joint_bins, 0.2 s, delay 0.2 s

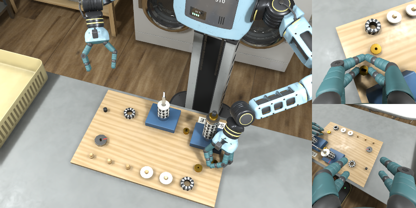R joints 19 62 1 126 78 -82 92, 484 -262 249, 54 38 -76, 57 -82 0, 71, tips 19 -44 131, 19 44 131, -19 44 131, -19 -44 131. L joints 68 59 -90 106 -130 49 -45, 556 220 38, 52 -14 -84, -26 -97 0, 0, tips 19 8 127, 19 -3 126, -19 -17 130, -19 16 130. Torso joints 731. Camera 1116 266 1111, -53 -26 -81, -44 90 0

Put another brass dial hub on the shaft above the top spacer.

128 128 128 128 128 128 128 164 128 128 128 128 128 128 128 128 128 128 128 128 134 129 132 131 133 138 129 30 128 127 128 128 128 127 128 128 128 128 128 128 128
